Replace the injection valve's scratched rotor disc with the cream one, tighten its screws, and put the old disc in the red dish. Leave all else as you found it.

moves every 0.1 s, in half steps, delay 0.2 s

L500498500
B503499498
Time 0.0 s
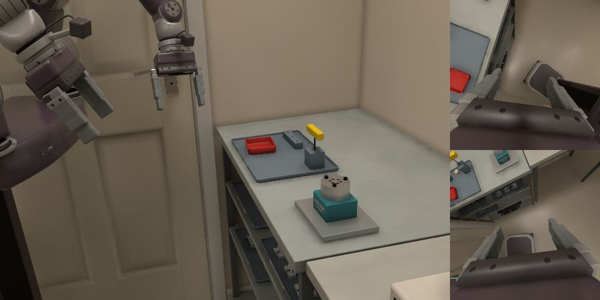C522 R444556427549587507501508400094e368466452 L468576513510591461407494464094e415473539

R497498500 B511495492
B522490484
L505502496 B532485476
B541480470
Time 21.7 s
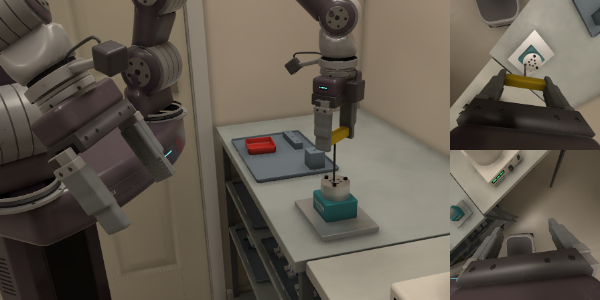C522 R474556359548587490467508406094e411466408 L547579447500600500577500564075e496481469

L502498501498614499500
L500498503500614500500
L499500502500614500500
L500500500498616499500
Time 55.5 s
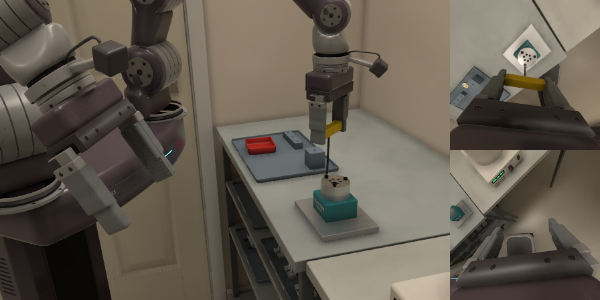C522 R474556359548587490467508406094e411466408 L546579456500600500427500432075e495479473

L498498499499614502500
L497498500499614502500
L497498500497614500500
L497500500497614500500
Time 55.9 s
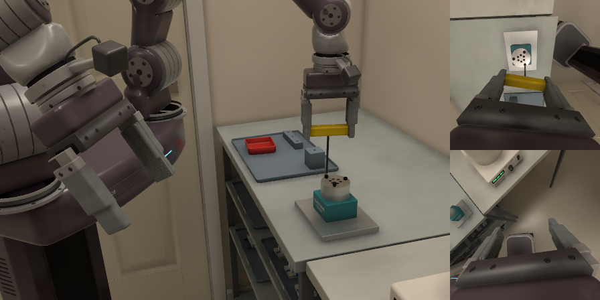C522 R474556359548587490467508406094e411466408 L546579456500600500401500513075e494479473

L499500502498614499500
L499498502500614500500
L496498502500614500500
L497498500498616499500
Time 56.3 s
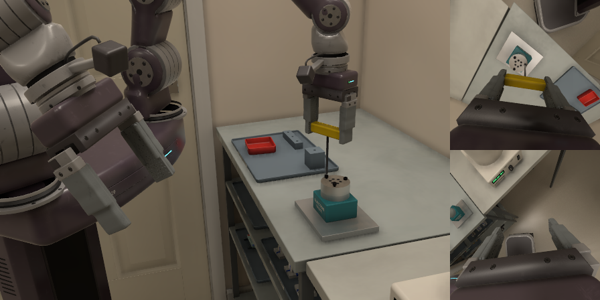C522 R474556359548587490467508406094e411466408 L546579456500600500438500579075e494479473

L499498502499616502500
L499498502500614500500
L499498502498614499500
L499498502500614500500
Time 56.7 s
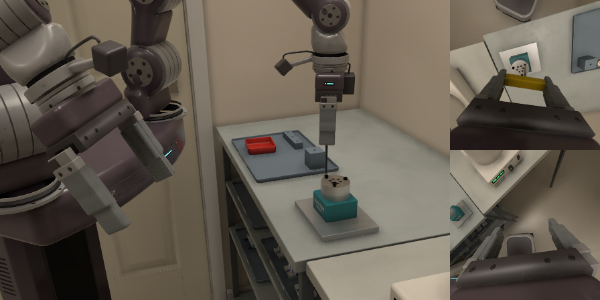C522 R474556359548587490467508406094e411466408 L546579456500600500533500594075e494479473

L499498502500614500500
L499498502498616499500
L500498503498616499500
L502498501500614500500
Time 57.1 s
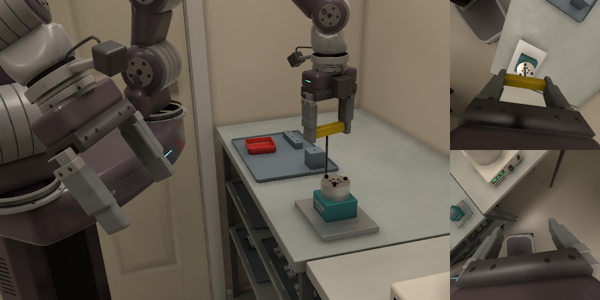C522 R474556359548587490467508406094e411466408 L546579456500600500594500534075e494479473

L500498500500614500500
L500500500500614500500
L500500500497614500500
L500498500497606500500
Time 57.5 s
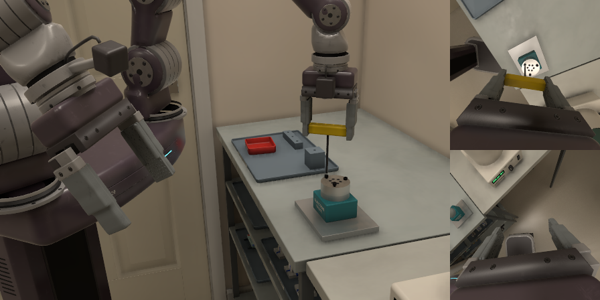C522 R474556359548587490467508406094e411466408 L546579457500600500586500448075e494479473

L499502502500566500500
L497506500
L498508499500504500500
L497506500
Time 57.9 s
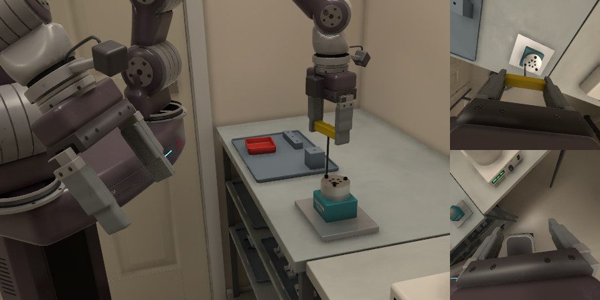C522 R474556359548587490467508406094e411466408 L546579457500600500541500409075e495479473

L499504502
hold
hold
hold
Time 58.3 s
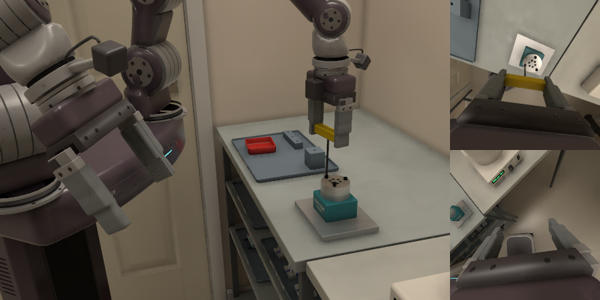C522 R474556359548587490467508406094e411466408 L546581457500600500539500408075e495480473

L499500502501450498500
L499500502501402498500
L499500502500386500500
L499500502502386501500
L497500500502386501500
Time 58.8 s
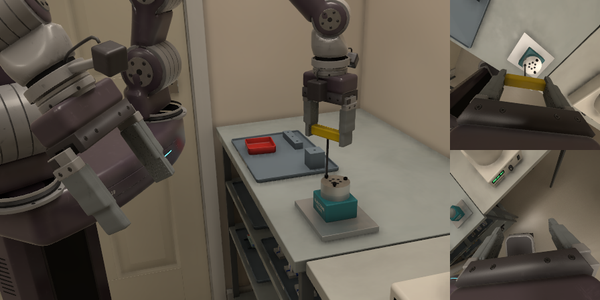C522 R474556359548587490467508406094e411466408 L546581457500600500570500428075e495480473

L497500500503386500500
L497500500501386498500
L497500500500384500500
L499500502500384500500
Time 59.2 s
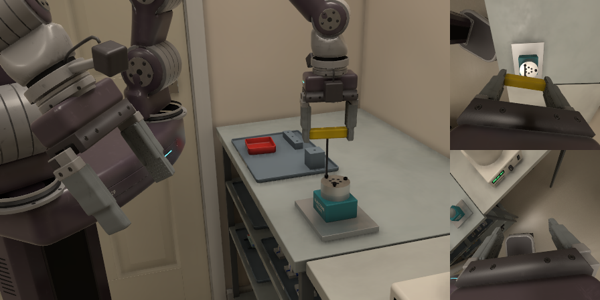C522 R474556359548587490467508406094e411466408 L546581457500600500600500509075e495479473

L500500500502384501500
L500500500502386501500
L498500499500386500500
L497500500500386500500
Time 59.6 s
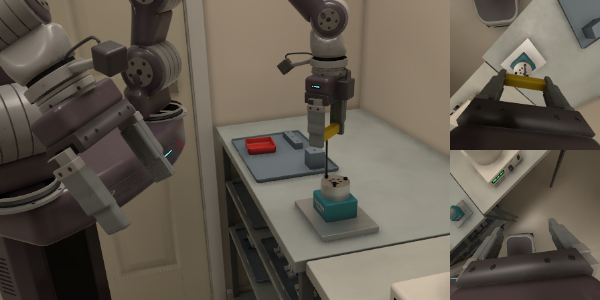C522 R474556359548587490467508406094e411466408 L546581456500600500555500583075e495479473

L498500499500386500500
L500500500500384500500
L500500500500384500500
L500500500500386500500
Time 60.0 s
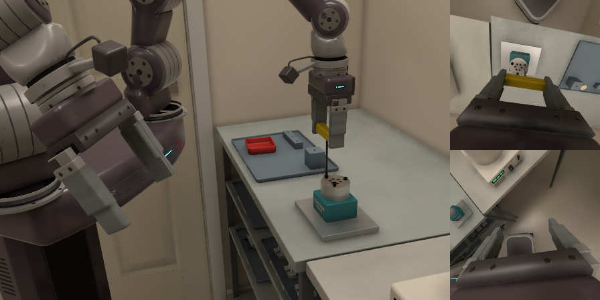C522 R474556359548587490467508406094e411466408 L546581456500600500482500598075e495479473

L500500500500386500500
L500500500500384500500
L500500500500384500500
L500500500501386498500
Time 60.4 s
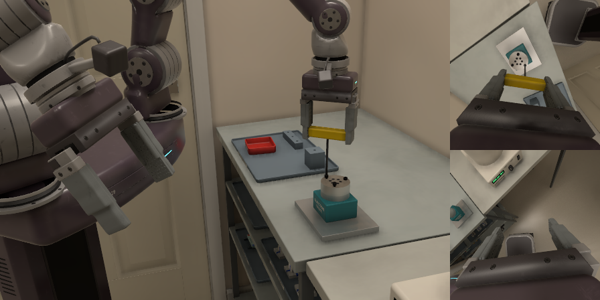C522 R474556359548587490467508406094e411466408 L546581456500600500407500538075e495480473

L500500500501386498500
L500500500500384500500
L500500500500392500500
L500492500500434500500
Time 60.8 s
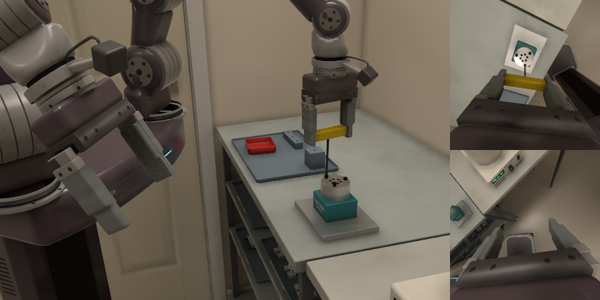C522 R474556359548587490467508406094e411466408 L546580456500600500408500462075e495480473

L500486500500488500500
L500488500500546500500
L497494500498592499500
L497498500498612499500
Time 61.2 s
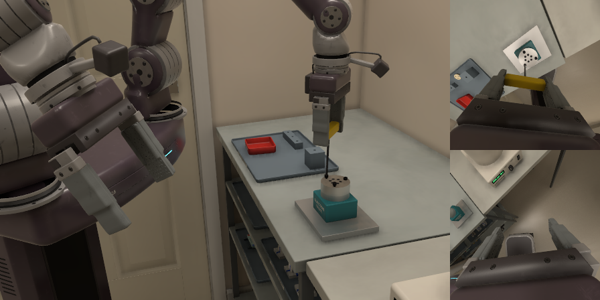C522 R474556359548587490467508406094e411466408 L546579456500600500445500416075e495479473

L498498499497614500500
L498498499499614502500
L497498500500614500500
L497500500498614499500
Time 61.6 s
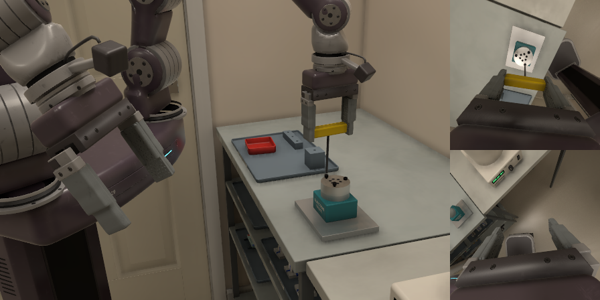C522 R474556359548587490467508406094e411466408 L546579456500600500405500469075e494479473

L497498500497616500500
L499498502499616502500
L499498502500614500500
L497498500498614499500
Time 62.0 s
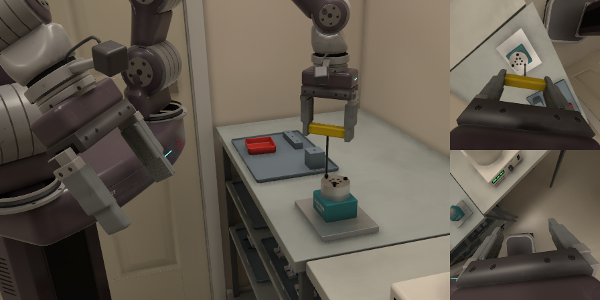C522 R474556359548587490467508406094e411466408 L546579456500600500423500563075e494479473

L496498502498614499500
L498498503500614500500
L499498502500614500500
L500500500500616500500
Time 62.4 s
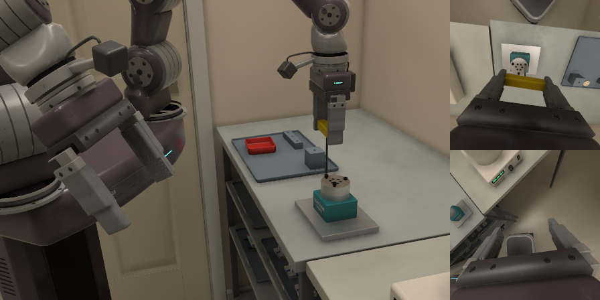C522 R474556359548587490467508406094e411466408 L546579456500600500500500600075e494479473

L499500502500616500500
L499498502499614502500
L500498503497614500500
L500498503498614499500
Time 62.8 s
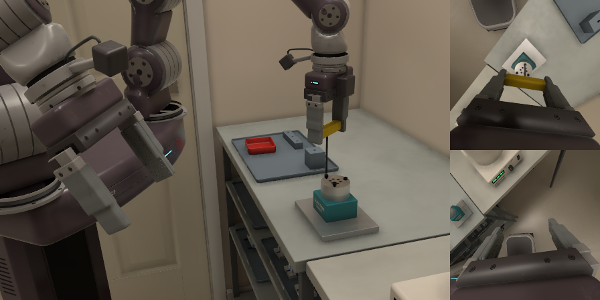C522 R474556359548587490467508406094e411466408 L546579456500600500578500563075e494479473

L499498502498614499500
L500498500500614500500
L500498500500614500500
L500498500498616499500
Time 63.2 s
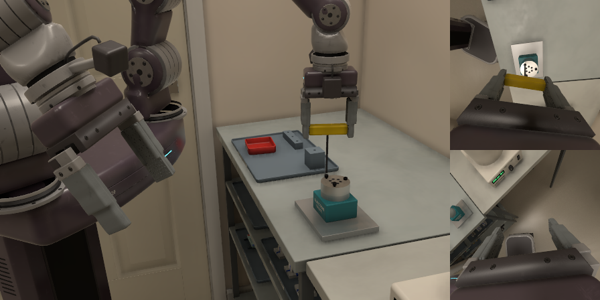C522 R474556359548587490467508406094e411466408 L546579457500600500598500480075e494479473

L500500500498608499500
L498502499500566500500
L498506499500522500500
L499508502
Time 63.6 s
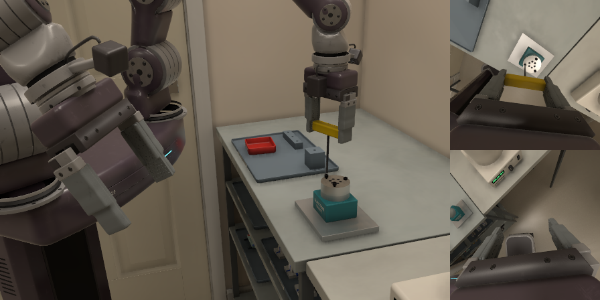C522 R474556359548587490467508406094e411466408 L546579457500600500556500417075e494479473

L499506502
L499504502
L499500502500500500500
hold
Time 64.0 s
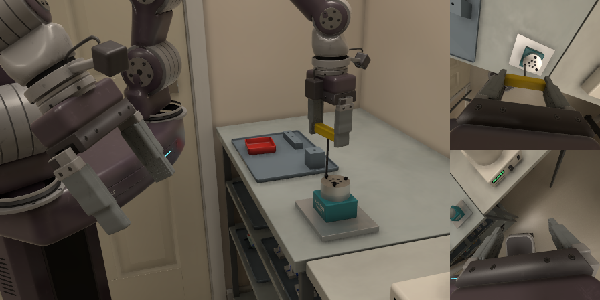C522 R474556359548587490467508406094e411466408 L546580457500600500539500408075e495480473

hold
L497500500500452500500
L497500500500404500500
L497500500502388501500
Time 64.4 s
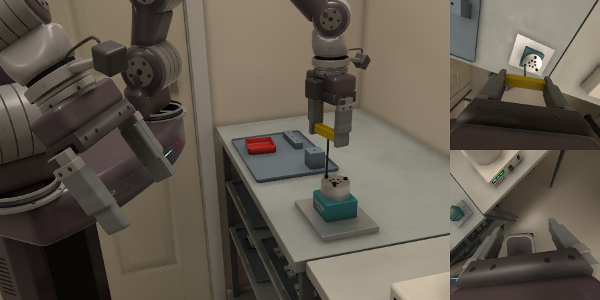C522 R474556359548587490467508406094e411466408 L546580457500600500539500408075e495480473

L499500502502388501500
L497500500502388501500
L497500500500386500500
L497500500500388500500
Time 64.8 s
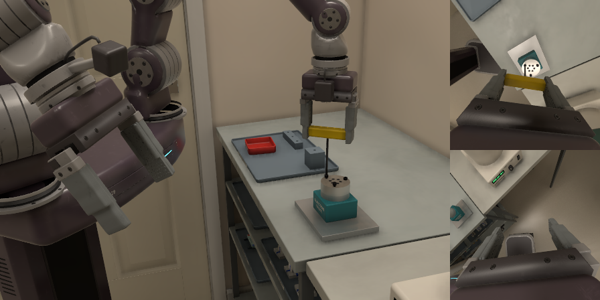C522 R474556359548587490467508406094e411466408 L546580457500600500593500464075e495479473

L498500499502388501500
L498500499502388501500
L498500499500388500500
L497500500500388500500
